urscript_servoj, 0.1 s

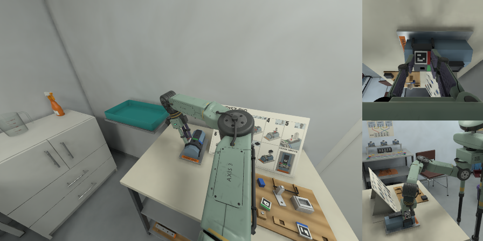R joints 8 110 -101 75 -78 107 -26, 750 199 904, 0 -42 -91, 100 -1 0, 37. Torso joints 607. Base. Camera 238 33 1359, 79 31 -53, 37 -93 0
servoj([0.1333, 1.9242, -1.7616, 1.3166, -1.3666, 1.8723, -0.4521])
rq_move(177)
set_torso([0.607])
set_base([0.000, 0.000, 0.0000])

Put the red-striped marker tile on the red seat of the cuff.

servoj([0.1241, 1.9238, -1.7646, 1.3049, -1.3650, 1.8795, -0.4537])
rq_move(255)
set_base([0.000, 0.000, -0.0004])
